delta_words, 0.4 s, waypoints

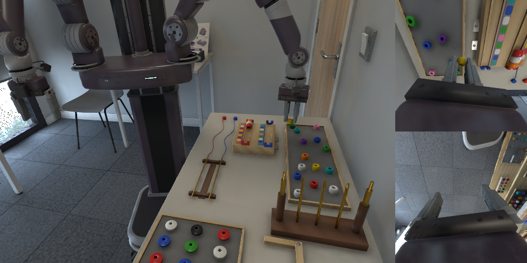R -534 316 739, 0 100 0, 100 0 -3, 94. L 307 434 825, -2 100 -4, -89 0 45, 21. Base. Camera 519, -4 49 87, 100 8 0

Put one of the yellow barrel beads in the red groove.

R right 0 tipaway 0 L left 106 up 13 away 9 tipnear 20 ccw 6 tipleft 9 close 3 B500500500
